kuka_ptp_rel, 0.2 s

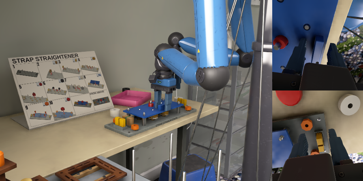R joints -16 -20 129 0 -109 32, 296 -155 89, 0 0 -100, -28 -96 0, 42. L joints -40 -19 122 0 -103 -67, 262 63 54, 0 0 -100, -96 29 0, 42. Torso joints 686. Base. Camera -185 1143 404, 46 -86 -24, -88 -47 0

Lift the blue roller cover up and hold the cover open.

R: GRIP(55.7)
L: PTP_REL {A1 -0.14, A2 0.08, A3 0.00, A4 0.00, A5 -0.14, A6 0.12}
L: GRIP(4.5)
